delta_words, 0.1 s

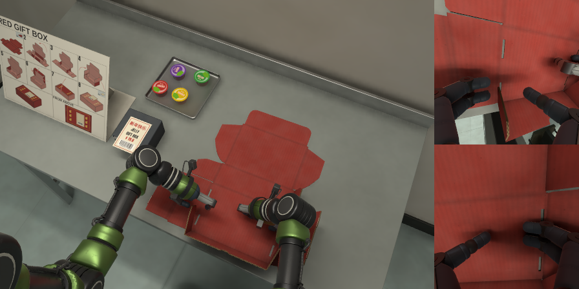R 106 1144 329, 2 100 7, 92 1 -39, 47, tips 0 -33 129, 12 32 131, -12 31 130. L -77 1102 364, 32 94 -13, 86 -35 -37, 48, tips 0 34 129, 12 -32 131, -12 -32 130. Base. Camera 1147, -2 89 45, 100 2 0

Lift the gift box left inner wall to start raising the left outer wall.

R right 1 down 12 near 2 tipright 1 open 11t500493504i500500500m500508504 L left 33 down 4 away 49 tipaway 2 tipleft 5 open 1t500500501i500500500m500499500 B500500500
